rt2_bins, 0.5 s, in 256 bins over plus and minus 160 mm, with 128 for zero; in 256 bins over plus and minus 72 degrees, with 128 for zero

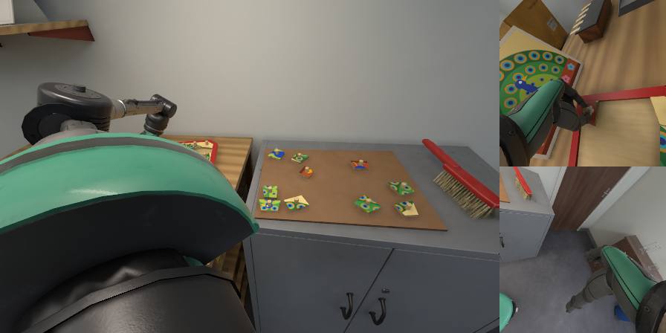R 320 -300 1205, 0 0 -100, 100 0 0, 96, tips 15 -12 123, 21 106 124, 4 106 125, -13 107 122, -28 104 102. L 45 793 936, -2 1 -100, 100 -1 -2, 5, tips 15 -31 124, 16 -58 126, 7 -44 66, -10 -42 59, -21 -41 53. Base. Head 60 35. Camera 79 76 1359, 36 71 -60, 86 -50 -7

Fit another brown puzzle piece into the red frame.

0 128 128 128 128 128 128 0 128 128 128 128 128 128 128 128 128 128 128 128 128 128 128 128 128 128 128 128 128 197 128 136 128 127 122 128 128 129 133 128 129 132 128 129 132 128 128 128 128 128
